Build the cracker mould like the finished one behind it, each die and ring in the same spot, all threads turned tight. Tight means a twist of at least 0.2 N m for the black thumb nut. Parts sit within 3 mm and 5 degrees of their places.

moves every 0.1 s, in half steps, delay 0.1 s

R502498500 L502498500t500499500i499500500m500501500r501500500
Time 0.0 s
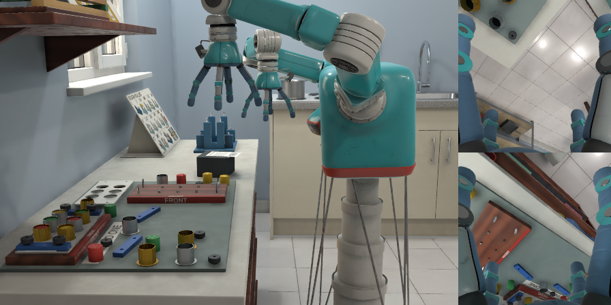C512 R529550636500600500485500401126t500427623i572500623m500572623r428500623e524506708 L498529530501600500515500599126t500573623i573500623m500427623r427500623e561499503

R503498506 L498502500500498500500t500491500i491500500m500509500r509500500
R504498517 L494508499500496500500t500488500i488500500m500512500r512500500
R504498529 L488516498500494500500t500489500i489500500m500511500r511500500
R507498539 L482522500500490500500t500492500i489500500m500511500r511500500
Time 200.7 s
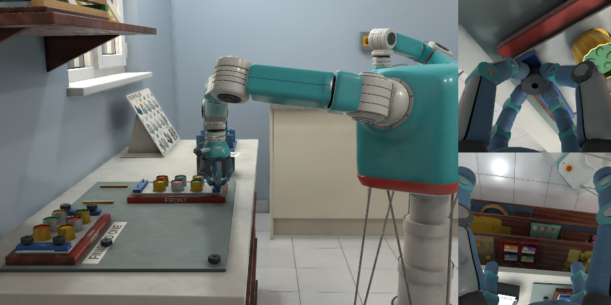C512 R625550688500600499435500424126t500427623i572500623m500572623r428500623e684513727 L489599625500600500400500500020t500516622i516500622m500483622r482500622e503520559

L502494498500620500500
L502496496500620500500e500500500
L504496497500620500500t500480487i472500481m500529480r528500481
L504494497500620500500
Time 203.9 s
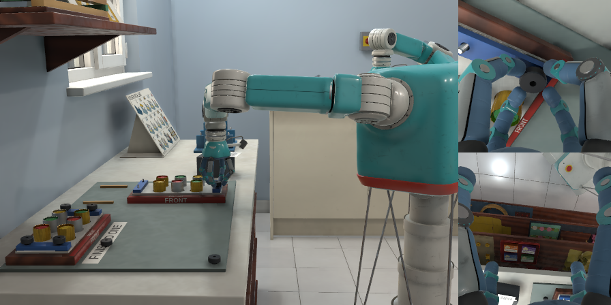C512 R625550687500600499435500424126t500427623i572500623m500572623r428500623e683513727 L489598625500600499599500485030t500521622i521500622m500478622r479500622e502524557

L502496498500382500500t500502501i503500501r498500501
L502494500502384500500t500502501r498500501
L502496500502384500500m500499500
L500498498500382500500e501492506
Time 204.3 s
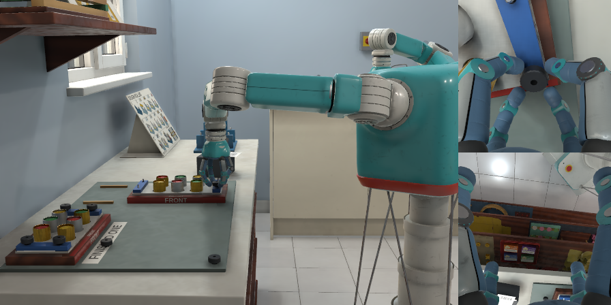C512 R625550687500600499435500424126t500427623i572500623m500572623r428500623e683513727 L489598625500600500576500565033t500523623i524500623m500477623r477500623e502523557

L500498498500382500500t500501500
L502496500500384500500
L502496500500384500500
L502498498500382500500
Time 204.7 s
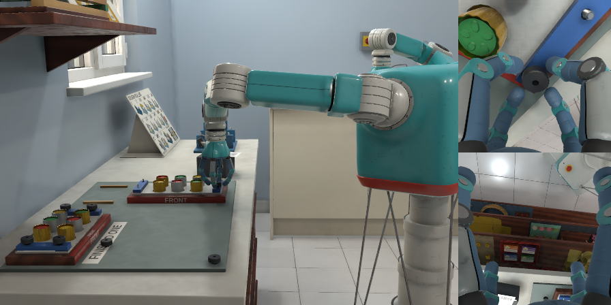C512 R625550687500600499435500424126t500427623i572500623m500572623r428500623e683513727 L489598625500600500499500600035t500524623i524500623m500476623r476500623e502522558

L502498498500382500500e502490502
L500498498500382500500
L500496500500384500500
L502496500500384500500
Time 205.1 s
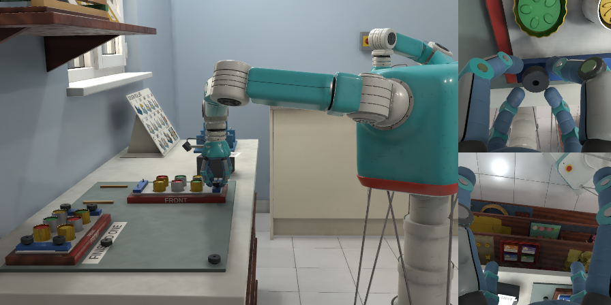C512 R625550687500600500435500424126t500427623i572500623m500572623r428500623e683513727 L489598624500600499416500555035t500524623i524500623m500476623r476500623e503520558

L502496500500382500500
L502498498500382500500e502490502
L500498498500384500500
L500496500500382500500
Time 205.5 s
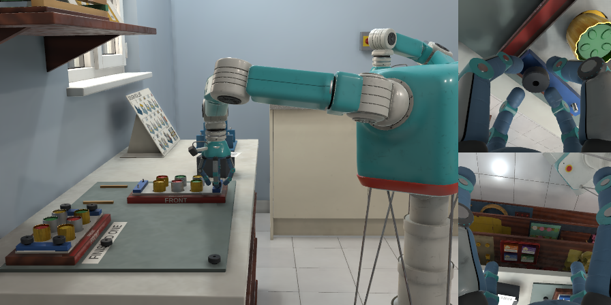C512 R625550688500600500435500424126t500427623i572500623m500572623r428500623e684513727 L489598625500600500402500483035t500524623i524500623m500476623r476500623e503518559

L500498498500382500500
L502498500500382500500e503488504
L502498498500384500500
L502496498500392500500
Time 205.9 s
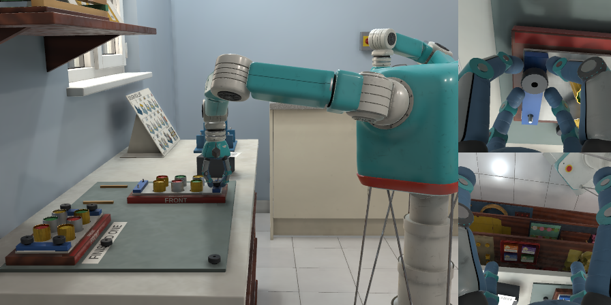C512 R625550687500600499435500424126t500427623i572500623m500572623r428500623e683513727 L489598625500600500459500409035t500524623i524500623m500476623r476500623e504516560

L500496500500430500500
L500496500500474500500
hold
hold
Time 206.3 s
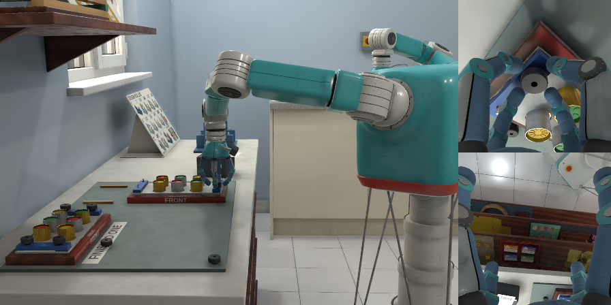C512 R625550687500600499435500424126t500427623i572500623m500572623r428500623e683513727 L489598625500600500489500401035t500524623i524500623m500476623r476500623e504516560

L502498498500504500500t500496500i496500500m500504500r504500500
L502498498500508500500t500495500r505500500
L500498498500516500500t500495500i496500500m500504500
L500498498500530500500t500495500i495500500m500505500r505500500
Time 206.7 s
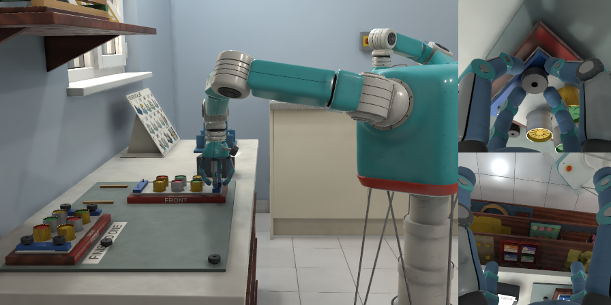C512 R625550687500600499435500424126t500427623i572500623m500572623r428500623e683513727 L489598625500600500485500401028t500521623i521500623m500479623r479500623e504516560

L500498498500564500500r504500500
L502496500500598500500t500495497i492500496m500508496r509500496
L502498498500614500500t500489494i484500492m500517491r517500491e499506496
L502498498500620500500t500488493i484500491m500518490r518500490
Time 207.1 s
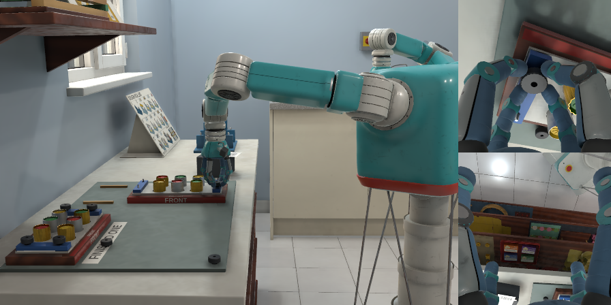C512 R625550687500600499435500424126t500427623i572500623m500572623r428500623e683513727 L489598625500600499436500423023t500517623i518500622m500481623r481500623e503517559

L502496498500620500500t500487493i482500490m500520489r521500488
L502496498500618500500t500484491i477500486m500525485r526500484
L504496499500620500500t500481488i473500482m500529481r530500479
L504496499500620500500
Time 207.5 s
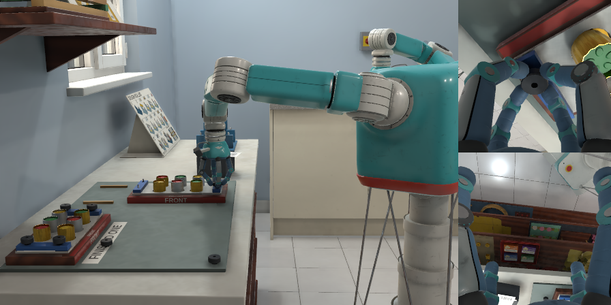C512 R625550688500600499435500424126t500427623i572500623m500572623r428500623e684513727 L489599625500600499400500500021t500516622i517500622m500482622r482500622e503520559

L502494498500620500500t500480488e500500498
L502494496500620500500
L502494496500620500500t500480487i472500481m500529480r530500479
L502494496500620500500
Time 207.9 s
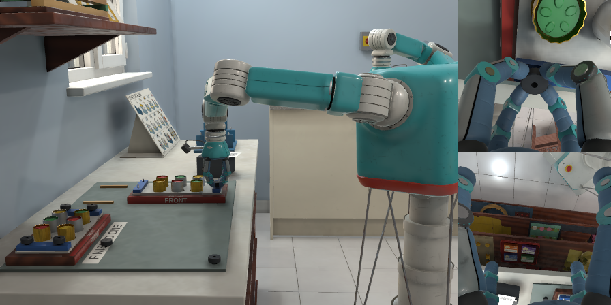C512 R625550688500600499435500424126t500427623i572500623m500572623r428500623e683513727 L489599625500600499437500578020t500516622i517500622m500483622r483500622e503521558

L502494496500620500500
L502494496500618500500
L502494496500620500500
L502494496500620500500t500479487i471500480m500530480r531500478
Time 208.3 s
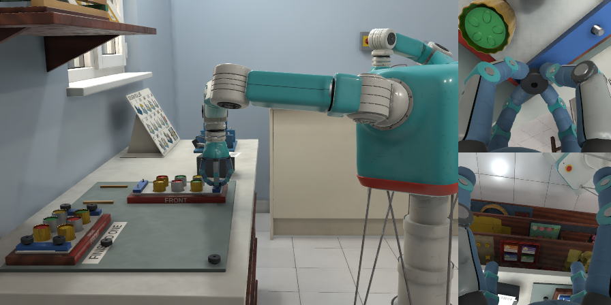C512 R625550688500600499435500424126t500427623i572500623m500572623r428500623e683513727 L489599625500600500520500598020t500516622i517500622m500483622r483500622e502523557

L502494496500620500500m500530479e500500498
L501494496500620500500
L501494496500620500500
L501494496500618500500
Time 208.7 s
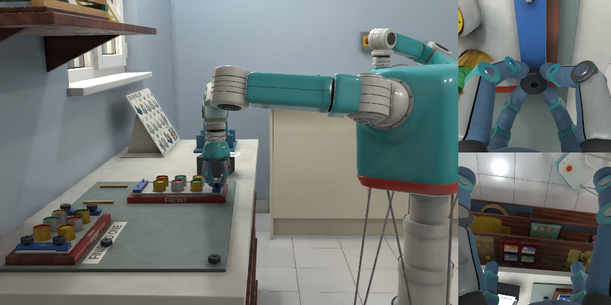C512 R625550688500600499435500424126t500427623i572500623m500572623r428500623e683513727 L489599625500600500589500546020t500516622i517500622m500483622r483500622e502524557

L501494496500618502500
L501494496500620502500
L501496496500620500500e498498498
L501496496500620500500
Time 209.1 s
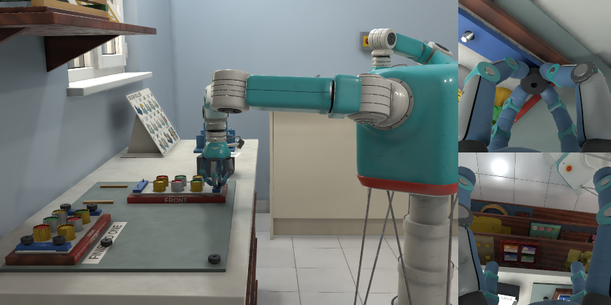C512 R625550687500600499435500424126t500427623i572500623m500572623r428500623e683514727 L489599625500600500587500451020t500516622i517500622m500482622r483500622e502525557

L500494498500618500500
L500494498500610500500
L500496498500572500500t500482489i474500483m499527483r527500482
Lt500486492i480500488m499521488r522500487
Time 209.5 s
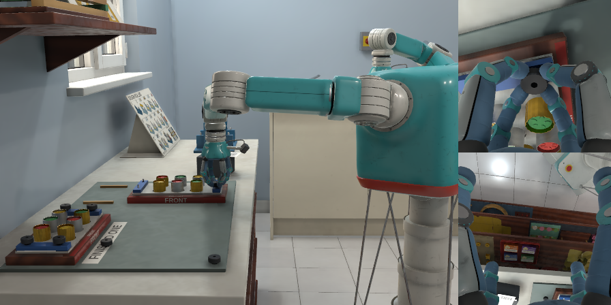C512 R625550687500600499435500424126t500427623i572500623m500572623r428500623e683514727 L489599625500600500534500406020t500516622i517500622m500482622r483500622e502526556

Lt500484491i477500486m499524486r525500485
L500494498500500502500t500486493i479501488m499521488r522501487
Lt500485491i477501486m499523486r524501485
Lt500482490i475501484m499526484r527501483
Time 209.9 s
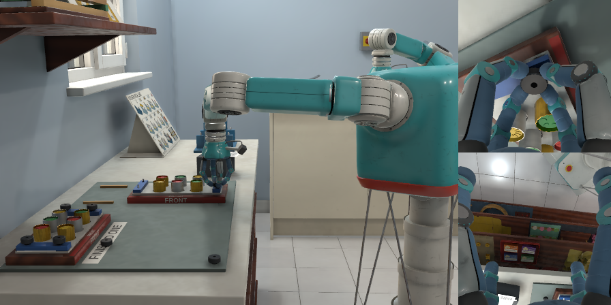C512 R625550688500600499435500424126t500427623i572500623m500572623r428500623e683514727 L489599625500600499529500404020t500516622i517500622m500482622r483500622e502526556

Lt500486492i479500488m500522488r522500487
L500496498500496500500t500495498i492500497m500508497r508500497
L500496498500490500500t500501500i501500500m500499500r499500500
L500496498500472500500t500502500i502500500m500498500r498500500
L500496498500452500500t500503500i503500500m500497500r497500500
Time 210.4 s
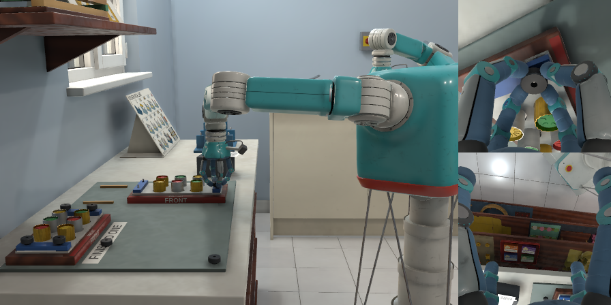C512 R625550687500600499435500424126t500427623i572500623m500572623r428500623e683514727 L489599625500600499539500408024t500518622i519500622m500480623r481500623e502526556

L502496498500422500500t500503500i503500500m500497500r497500500
L502498500500396500500t500503500r497500500e501490504
L502498500502386500500m500499500
L502498500502384500500t500502500i502500500m500499500r498500500
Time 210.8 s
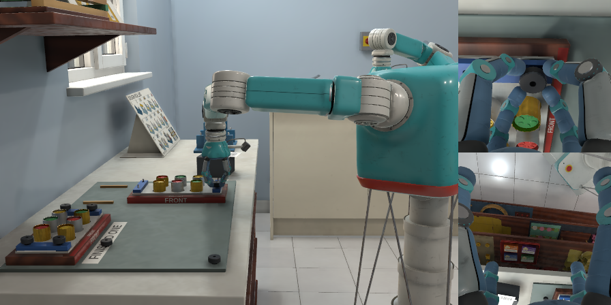C512 R625549687500600500435500424126t500427623i572500623m500572623r428500623e684513727 L489598625500600499583500445030t500521622i522500622m500478623r479500623e502524557

L502500498500384500500t500502500m500499500r498500500
L500496500500382500500t500502501i502500501
L502496500500382500500t500502501m500498501r498500501
L502496498500384500500
